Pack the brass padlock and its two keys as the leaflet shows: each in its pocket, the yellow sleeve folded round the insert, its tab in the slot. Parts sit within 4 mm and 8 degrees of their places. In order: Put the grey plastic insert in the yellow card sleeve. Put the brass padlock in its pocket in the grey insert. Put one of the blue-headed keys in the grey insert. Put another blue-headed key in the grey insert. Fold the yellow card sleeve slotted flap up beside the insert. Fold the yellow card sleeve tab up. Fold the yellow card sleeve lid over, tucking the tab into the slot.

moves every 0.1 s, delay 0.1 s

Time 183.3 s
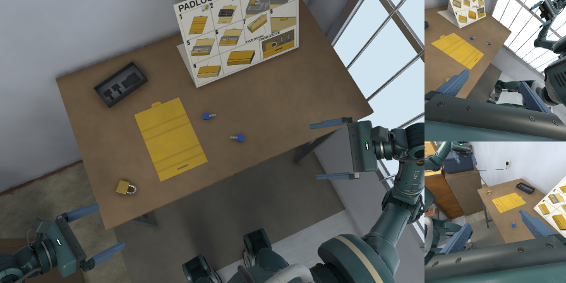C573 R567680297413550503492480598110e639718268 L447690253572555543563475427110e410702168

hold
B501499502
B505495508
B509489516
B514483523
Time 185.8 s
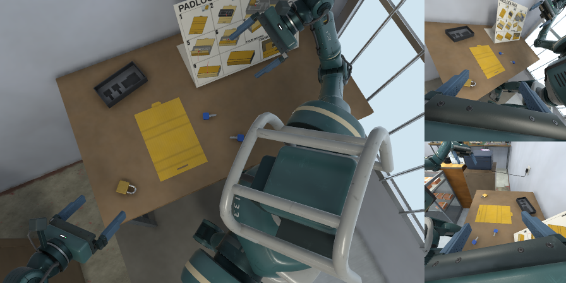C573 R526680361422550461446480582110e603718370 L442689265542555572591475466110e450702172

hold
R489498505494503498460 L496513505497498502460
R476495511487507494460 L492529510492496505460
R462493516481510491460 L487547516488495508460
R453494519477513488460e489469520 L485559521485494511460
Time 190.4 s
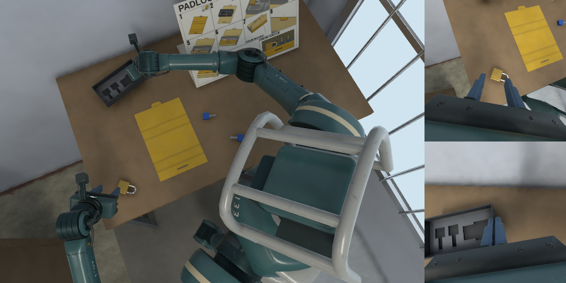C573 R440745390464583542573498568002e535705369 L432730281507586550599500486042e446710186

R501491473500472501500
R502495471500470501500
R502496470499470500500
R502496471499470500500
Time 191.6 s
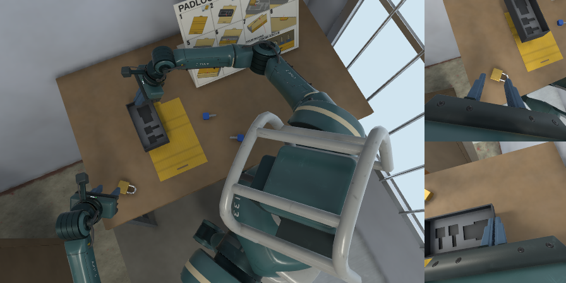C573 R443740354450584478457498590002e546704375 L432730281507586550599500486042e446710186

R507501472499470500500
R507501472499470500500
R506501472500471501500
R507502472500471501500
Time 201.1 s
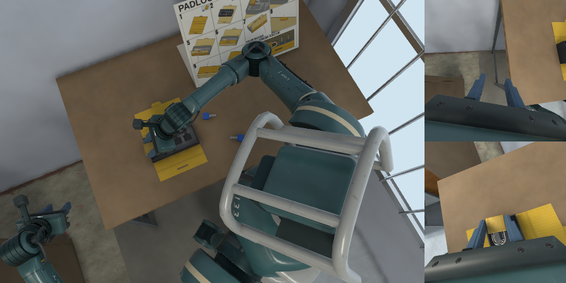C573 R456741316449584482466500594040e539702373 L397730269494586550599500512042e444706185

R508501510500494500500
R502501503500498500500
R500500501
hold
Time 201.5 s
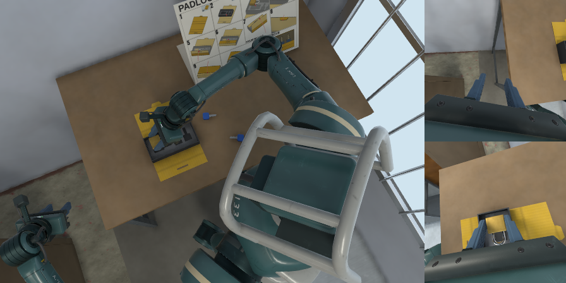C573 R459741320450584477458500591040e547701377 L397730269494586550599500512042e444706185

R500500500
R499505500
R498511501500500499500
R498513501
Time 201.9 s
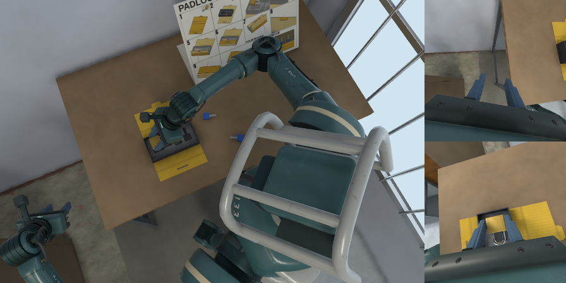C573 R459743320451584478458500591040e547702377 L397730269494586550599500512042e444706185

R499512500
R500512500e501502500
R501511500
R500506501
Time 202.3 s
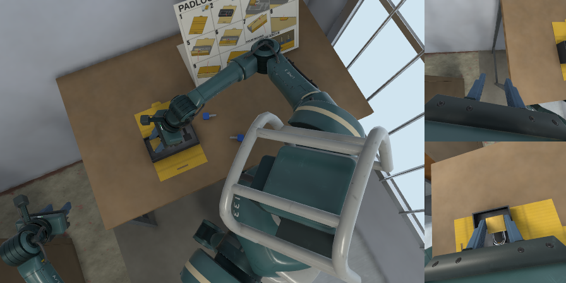C573 R459748320451584478458500591040e547704376 L397730269494586550599500512042e444706185

hold
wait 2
R501501499
R501503499
R500505499
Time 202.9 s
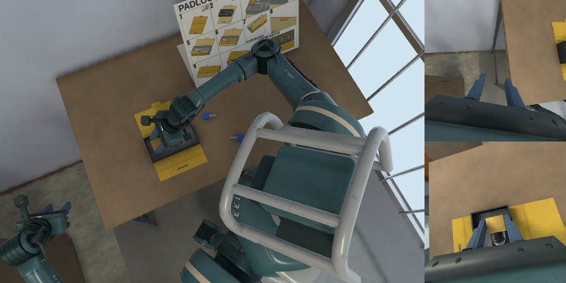C573 R459750320451584478458500591040e547704376 L397730269494586550599500512042e444706185

R500504500
R500502500
hold
hold
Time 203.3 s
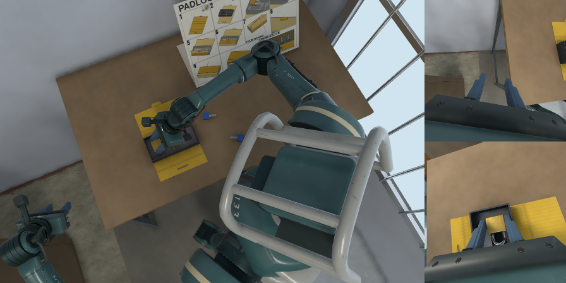C573 R459751320451584478458500591040e547705376 L397730269494586550599500512042e444706185

R500501500500500500510
R501501499500500500504
hold
R500498500
R500491500
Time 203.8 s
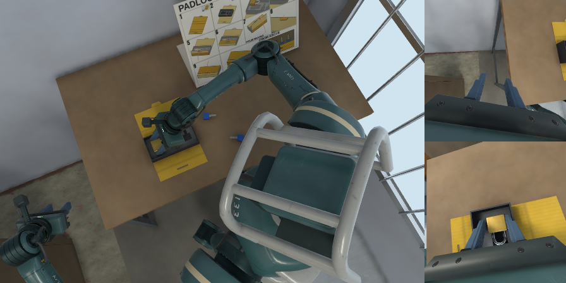C573 R459752320451584478458500591044e547705376 L397730269494586550599500512042e444706185

R501481500
R504476501500498500500
R509473502501496499500
R520470505501493498500
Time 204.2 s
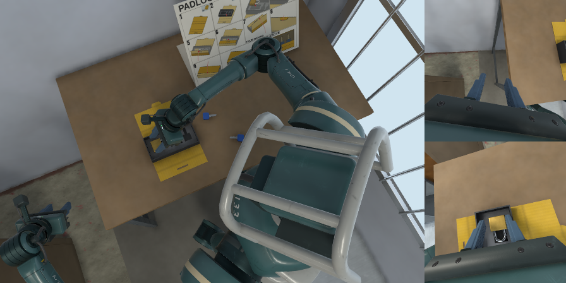C573 R459746320451584478458500591044e547702377 L397730269494586550599500512042e444706185

R531468507502489497500
R537469509502486496500
R537472509502486496500
R530479507502489496500
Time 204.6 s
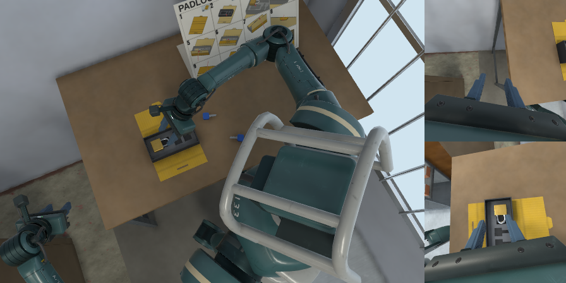C573 R469733322457586474447499585044e555694382 L397730269494586550599500512042e444706185

R521487504502492497500
R511494502
hold
hold
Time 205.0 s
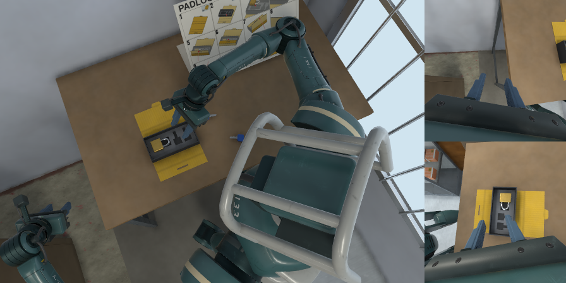C573 R481725325465589471435499576044e561690384 L397730269494586550599500512042e444706185

hold
B499501497
B498503489
B496506476
B495510464
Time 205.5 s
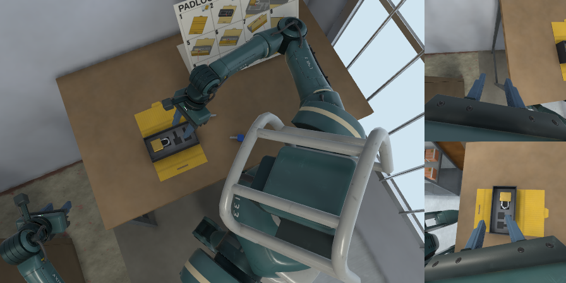C573 R482725325465589471436500577044e562690384 L397730269494586550599500511042e443706185

B493513452
B491515443
B490517435
B490519429
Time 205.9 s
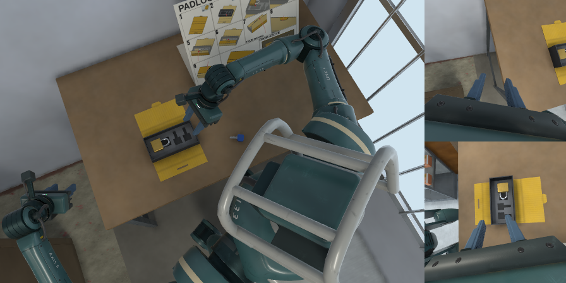C573 R491725328461589476447500585044e579690375 L400730285502586550600500497042e434706195

B489520425
B489520423
B489520424
B490519427
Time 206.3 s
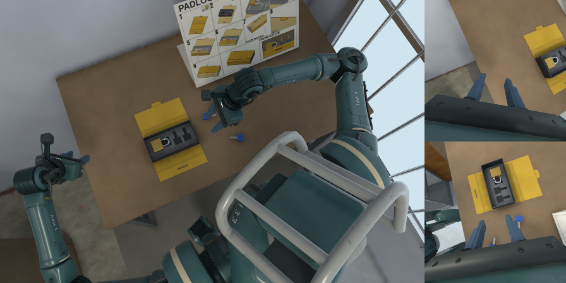C573 R507725331457589485467500595044e603690357 L409730309513587549597500475042e421706214

B490518431
B491517437
B492514446
B493511456
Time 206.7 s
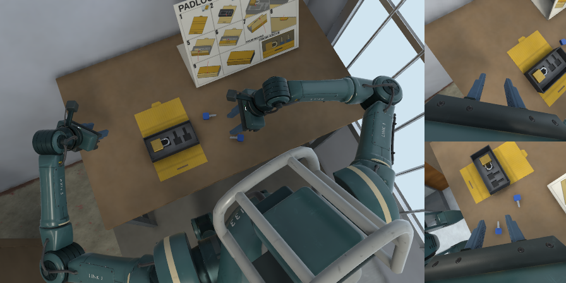C573 R522725330455589495488500599044e621690335 L421730329523587545589500455042e414706233

B495508467
B497506480
B499502492
hold
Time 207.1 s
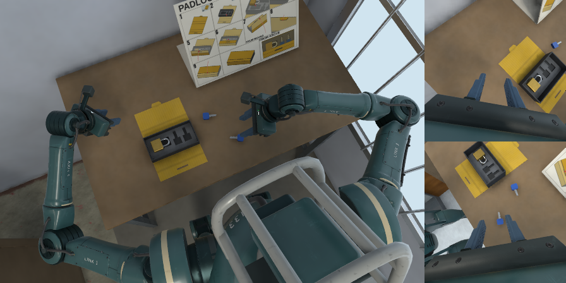C573 R530725328454589500498500600044e629690323 L429730338527587542584500446042e412706243

hold
hold
hold
L513501502500504500500
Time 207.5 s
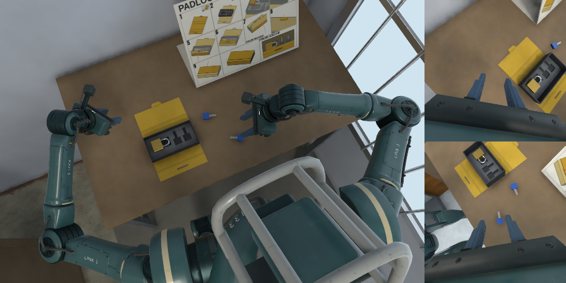C573 R530725328454589500499500600044e629690323 L429730338527586542584500446042e412706243

L528501505500509500500
L543502508499515501500
L552503509499518501500
L558504509499520501500
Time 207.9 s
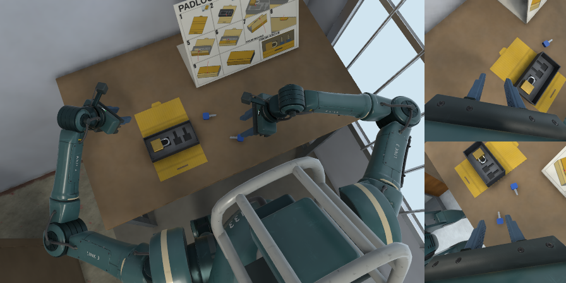C573 R530725328455589500499500600044e629690323 L440730340532587538576500435042e414708249

L558505509499520501500
L557507509499520501500
L557510509499520501500
L556513509499519501500
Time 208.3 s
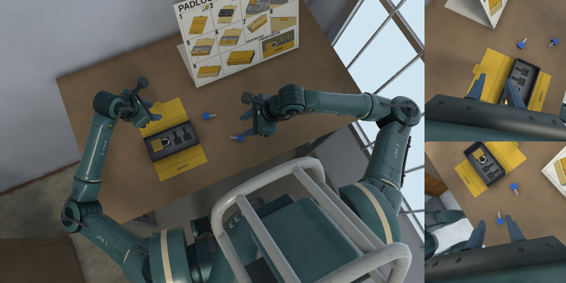C573 R530725328455589500499500600044e629690323 L465732343540588526554500416042e422711262

L556514509499519501500
L554515509500519501500
L551515508500518500500e532507527
L541512506500514500500
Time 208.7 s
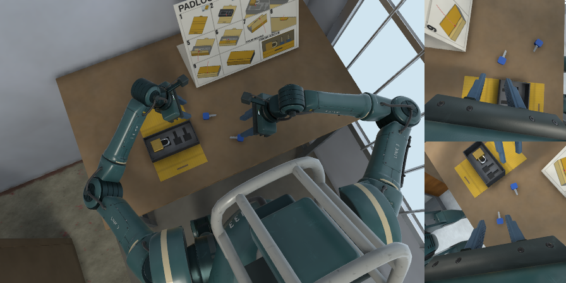C573 R530725328455589500499500600044e629690323 L490738347544589512527500404042e434714276

L528508504500509501500
L513504502500505500500
hold
L500500500
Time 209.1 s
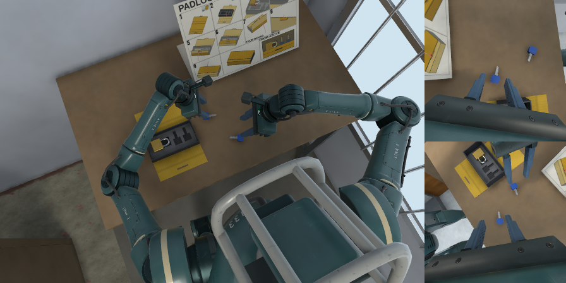C573 R530725328455589500499500600044e629690323 L503742349545589505511500401042e443715283

hold
L500501500
L501507499
L502514497500502500500
L503518497
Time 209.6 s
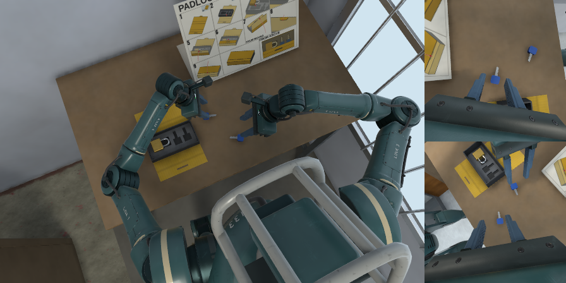C573 R530725328455589500499500600044e629690323 L503743349545589505511500401042e443715283

L502518498500501500500
L501516499
L500513500
L500508500
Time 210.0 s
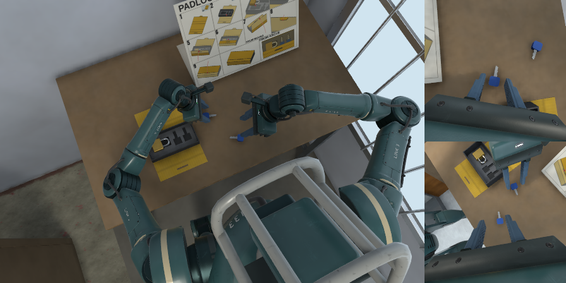C573 R530725328455589500499500600044e629690323 L504750348545589504509500400042e443718281

hold
hold
L500499500501500500497
hold
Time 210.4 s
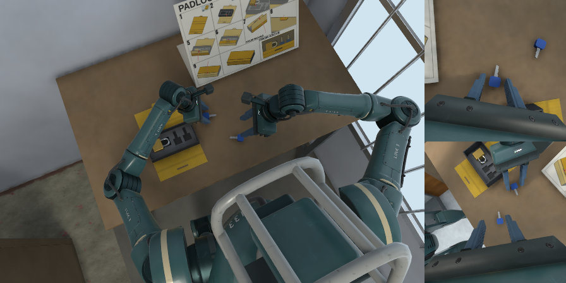C573 R530725328455589500499500600044e629690323 L504753348545589504509500400042e443719281

L500500500500500500497
hold
L500500500500500500497
hold
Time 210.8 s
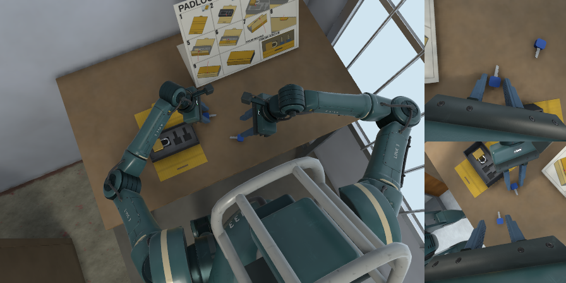C573 R530725328455589500499500600044e629690323 L504753348545589504509500400036e443719280

L500500500500500500497
hold
L500500500500500500497
hold
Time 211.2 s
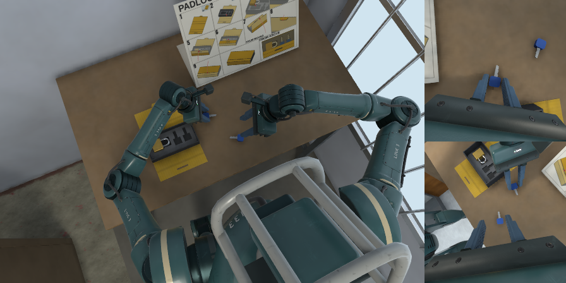C573 R530725328455589500499500600044e629690323 L504753348545589504509500400030e443719280

L500500500500500500497
hold
L500500500500500500497
hold
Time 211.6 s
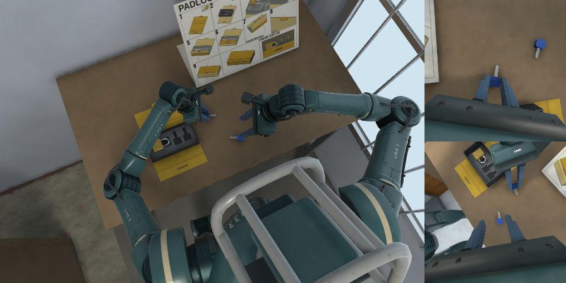C573 R530725328455589500499500600044e629690323 L504753348545589504509500400023e443719280

L500500500500500500497
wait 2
L500489500
L500478500500499500497
L498474498500494500500
L494478495500488500500
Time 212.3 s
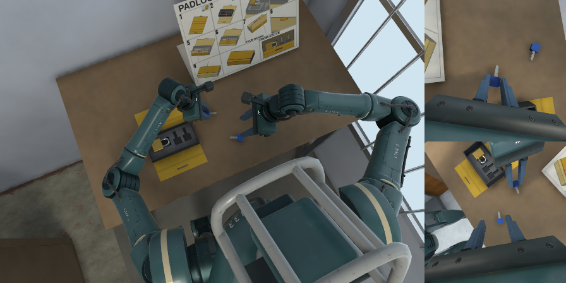C573 R530725328455589500499500600044e629690323 L504747348545589505511500401023e443717281

L491484494500480500500
L489493492500475500500e488508483
L488498490500473500500
L488498490500472500500
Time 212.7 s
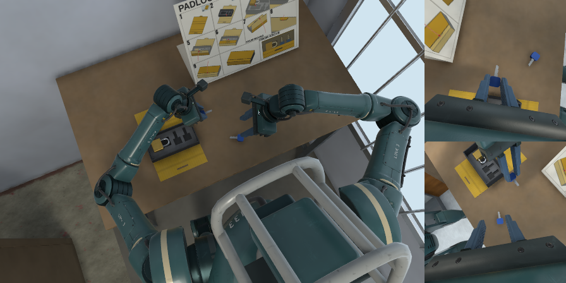C573 R530725328454589500499500600044e629690323 L499741344541589519541500409023e438718277

L488498491500472500500
L487498491500472500500
L487499490500472500500
L487500489500472500500
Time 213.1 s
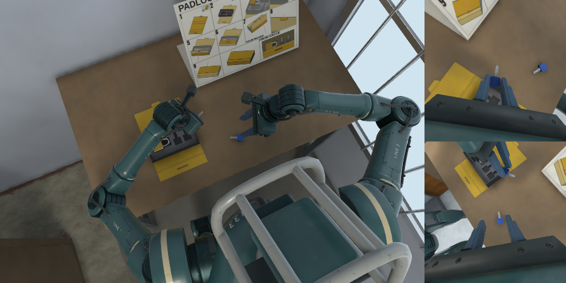C573 R530725328454589500499500600044e629690323 L494740340530589535575501434023e433720269

L487500489500472500500
L486500489500472500500
L486501489500472500500e503509493
L486501489500473500500e504508495
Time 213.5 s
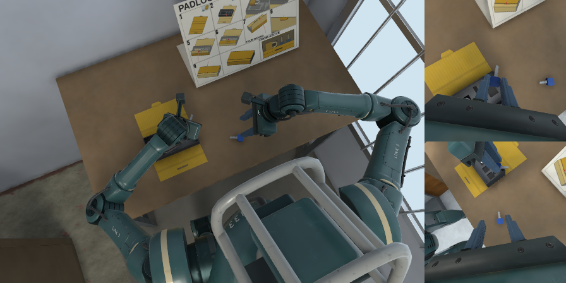C573 R530725328455589500499500600044e629690323 L488740336513589544595501470023e431723265

L487501488500473500500e498500498
L486502487499472500500e493491501
L486502488500472500500e491487503
L486503488500473500500e492487504
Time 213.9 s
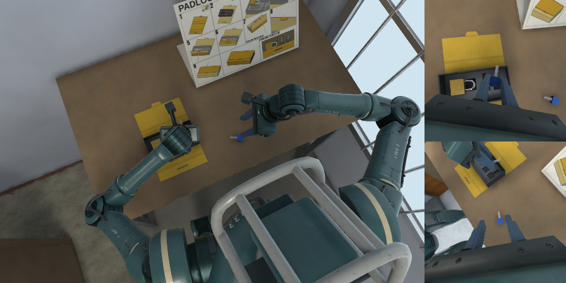C573 R530725328455589500499500600044e629690323 L482741330495589545599500511023e431723263

L488503489500477500500e494489504
L491502491500481500500e496491504
L495500495500489500500e498495503
hold
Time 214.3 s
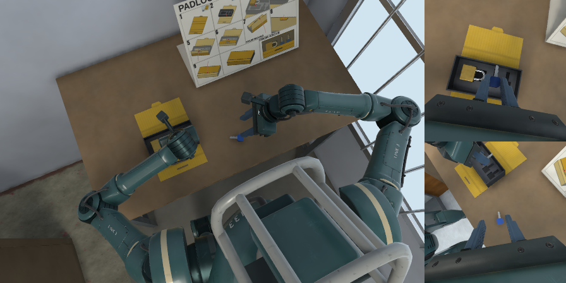C573 R530725328455589500499500600044e629690323 L477742326481589542591500542023e428718265

hold
hold
L503505498499502500500
L504510497499503499500e496497497
L503513498e494495497
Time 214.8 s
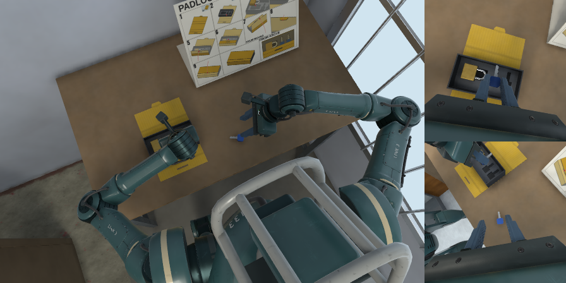C573 R530725328455589500499500600044e629690323 L477743326481589541591500542023e428718265

L501513500500501500500e495496497
L500513500e497498498
L500512500e497498498
L500507500e498499499
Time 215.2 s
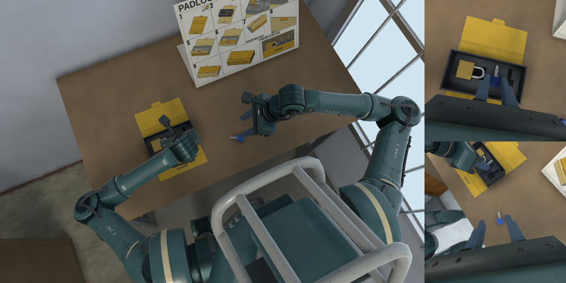C573 R530725328455589500499500600044e629690323 L478748325482589541592500540023e426717264

L500502500
hold
hold
L500502500
L500505500
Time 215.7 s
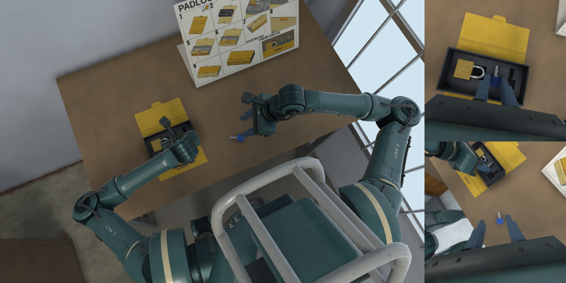C573 R530725328455589500499500600044e629690323 L478750325482589541592500540023e425716264

hold
hold
hold
R500509500 L501500500500501500504
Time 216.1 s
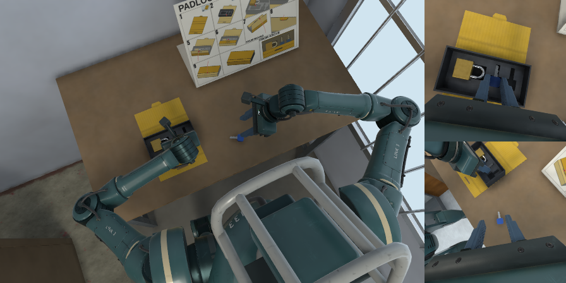C573 R530725328455589500499500600044e629690323 L478751325482589541592500540023e426717263

R500520501
R501530501 L500500500
R501534502 L500498500
R500530501 L500489500
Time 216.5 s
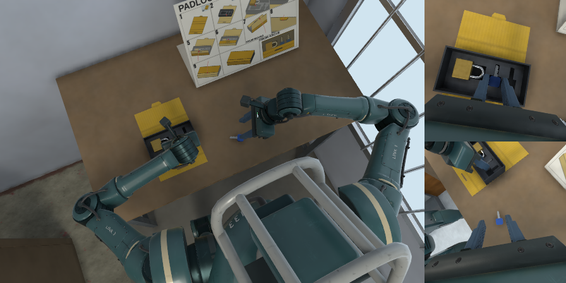C573 R530733328455589500499500600044e630694322 L478751325482589541592500539027e425717263

R500522501 L499479501501500500497e497487507
R500511500 L496472504501503500500e493481507
L491467508502507501497
L484461515503512501500
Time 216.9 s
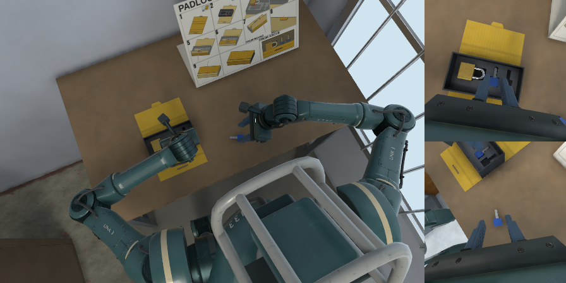C573 R530742329455589499498500600044e630698320 L478745326482589542592500539024e424712265

L479457521504517501497
L475456525506520501500
L474456526506521500497
L474457526506522500500
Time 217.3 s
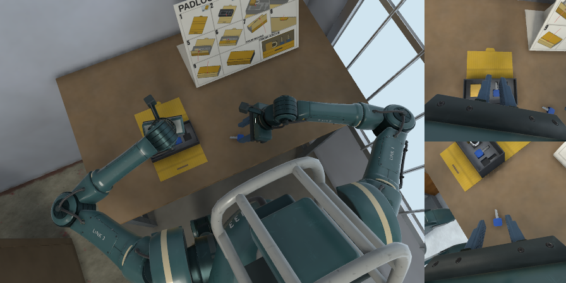C573 R530742328455589500498500600044e630698320 L471728333491586550598500519018e417702262

L475461525507522500497
L479470520506518500500
L485480513504512500497
L493490507502506500500
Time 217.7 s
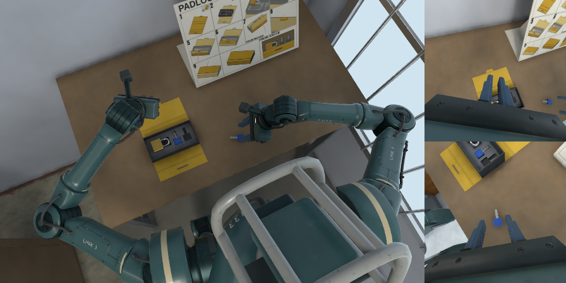C573 R530742328455589500498500600044e630698320 L459709345510581558599499484012e412694257

L498497502501502500497
L500500500
L500500500500500500497
hold
